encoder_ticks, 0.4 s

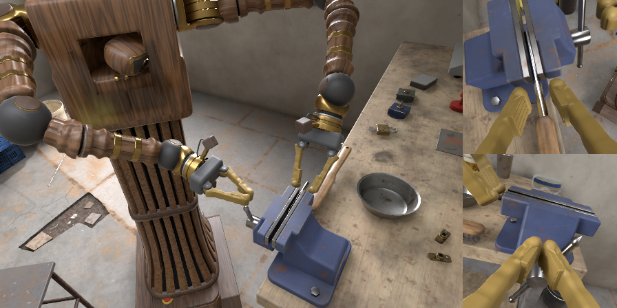R joints 78 -9 56 85 159 -57 -59, 469 232 106, 70 69 -18, 70 -71 0, 0. L joints 118 77 38 106 115 28 -39, 480 362 119, 45 -46 -77, -71 -70 0, 22. Torso joints 524. Camera 930 131 609, -77 13 -63, 22 97 -7
2935,1945,2690,3018,3853,1402,1381,0,3393,2923,2475,3251,3361,2362,1609,22,524

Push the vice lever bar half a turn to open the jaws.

2902,1935,2719,2956,3837,1448,1362,1,3381,2915,2478,3246,3373,2352,1600,0,524
